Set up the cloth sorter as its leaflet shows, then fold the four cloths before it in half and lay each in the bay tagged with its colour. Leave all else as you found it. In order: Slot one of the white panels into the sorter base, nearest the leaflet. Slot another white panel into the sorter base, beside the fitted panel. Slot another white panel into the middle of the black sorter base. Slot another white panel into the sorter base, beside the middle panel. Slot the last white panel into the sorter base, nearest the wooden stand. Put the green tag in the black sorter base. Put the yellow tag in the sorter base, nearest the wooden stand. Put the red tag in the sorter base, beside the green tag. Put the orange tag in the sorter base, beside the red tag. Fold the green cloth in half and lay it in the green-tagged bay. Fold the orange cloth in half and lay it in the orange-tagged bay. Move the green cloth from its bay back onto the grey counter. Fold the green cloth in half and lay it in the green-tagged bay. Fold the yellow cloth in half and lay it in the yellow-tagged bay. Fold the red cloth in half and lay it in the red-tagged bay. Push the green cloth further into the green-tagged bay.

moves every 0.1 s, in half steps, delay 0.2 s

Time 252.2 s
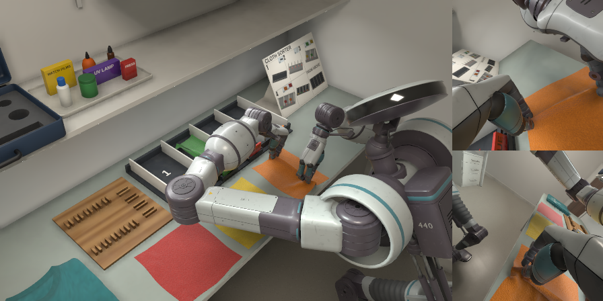C539 R586771548498600498434498425000t522550653i530567655m506561653e698766602 L557771584501600502434502425000t519457654i526439654m505440654e478724470

R506474508 L494476494
R508476508 L494476494
R506478508498500500500 L494478494500500498500
R504482506 L496480496
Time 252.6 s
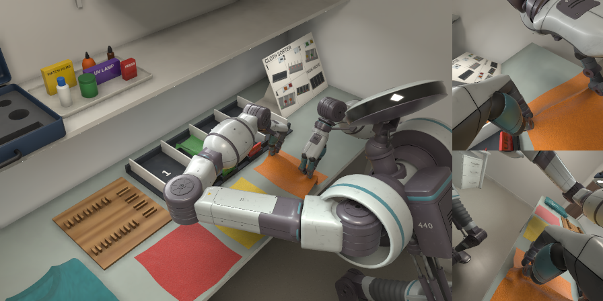C539 R587765550497600497434496425000t521552652i530568655m507558651e698763603 L556766583502600503434504425000t519457654i526439654m505440654e477722468

R502486504 L498486498
R502490504 L498490498
hold
hold
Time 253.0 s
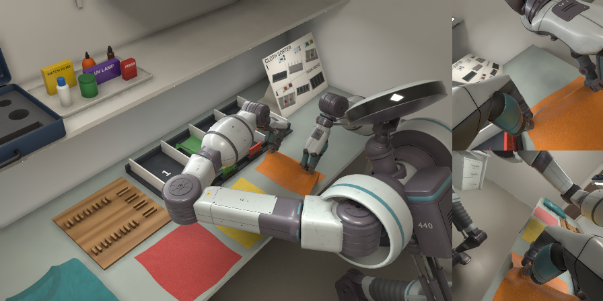C539 R588762551497600496434495425000t521552652i530568655m507559651e699761604 L556762582503600503434504425000t519457654i526439654m505440654e476720467

L500500500
hold
R500500500500500502500
hold
L500500500502500500500
hold
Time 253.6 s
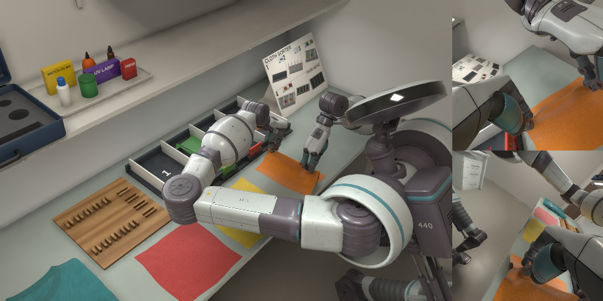C539 R588762551497600496434495425000t521552652i530568655m507559651e699760604 L556761582503600503434504425000t519457654i526439654m505440654e476720467

hold
hold
hold
hold
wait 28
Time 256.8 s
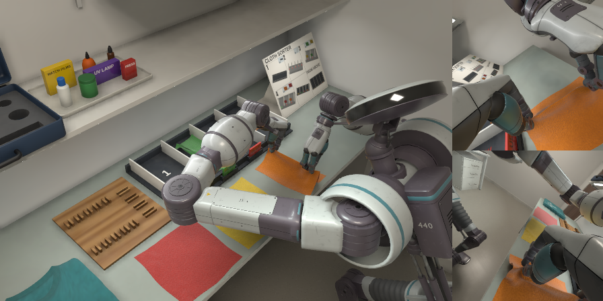C539 R588762551496600496434495425000t521552652i530568655m507559651e699760604 L556761582503600504434505425000t519457654i526439654m505440654e476720466

hold
hold
hold
hold
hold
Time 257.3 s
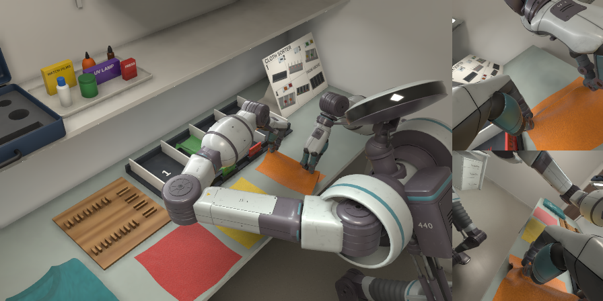C539 R588762551496600496434495425000t521552652i530568655m507559651e699760604 L556761582503600504434505425000t519457654i526439654m505440654e476720466

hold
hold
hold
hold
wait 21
